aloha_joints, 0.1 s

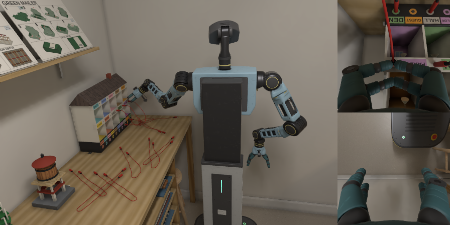R joints -6 33 -45 91 20 -64 -48, 265 -202 657, 0 0 -100, 0 100 0, 112, tips 19 -66 131, 19 66 131, -19 66 131, -19 -66 131. L joints 37 27 35 60 -44 -66 -40, 449 762 1032, -1 82 -57, -100 -1 0, 2, tips 19 8 109, 19 -10 108, -19 -4 107, -19 5 107. Torso joints 791. Base. Camera -1376 -123 1681, 89 28 -36, 27 -96 -8
[0.653, 0.478, 0.612, 1.039, -0.759, -1.155, -0.700, 0.01, 0.019, 0.008, 0.109, 0.019, -0.010, 0.108, -0.019, -0.004, 0.107, -0.019, 0.005, 0.107, -0.110, 0.570, -0.780, 1.586, 0.345, -1.114, -0.836, 1.00, 0.019, -0.066, 0.131, 0.019, 0.066, 0.131, -0.019, 0.066, 0.131, -0.019, -0.066, 0.131, 0.791, 0.000, 0.000, 0.000]

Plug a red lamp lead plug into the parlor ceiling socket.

[0.673, 0.511, 0.614, 0.975, -0.761, -1.116, -0.686, 0.00, 0.019, -0.008, 0.094, 0.019, 0.013, 0.084, -0.019, 0.015, 0.086, -0.019, -0.015, 0.086, -0.108, 0.565, -0.783, 1.588, 0.338, -1.121, -0.831, 1.00, 0.019, -0.066, 0.131, 0.019, 0.066, 0.131, -0.019, 0.066, 0.131, -0.019, -0.066, 0.131, 0.791, 0.000, 0.000, 0.000]
